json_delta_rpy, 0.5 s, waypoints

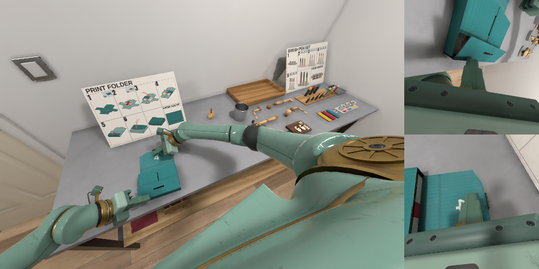R 558 -44 16, 28 74 -60, 96 -23 16, 0. L 362 57 47, 8 -72 -69, -6 -69 72, 0. Base. Camera 126 -42 582, 55 -35 -76, -54 -84 0

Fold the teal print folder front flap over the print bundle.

{"right": {"position": {"x": -0.6, "y": 0.4, "z": -5.4}, "rotation": {"roll": -0.5, "pitch": 0.3, "yaw": 0.1}}, "left": {"position": {"x": 2.8, "y": -0.1, "z": -2.3}, "rotation": {"roll": 0.1, "pitch": 5.8, "yaw": 0.4}}, "base": {"forward": 0.1, "left": -0.1, "turn_left": 0.0}}
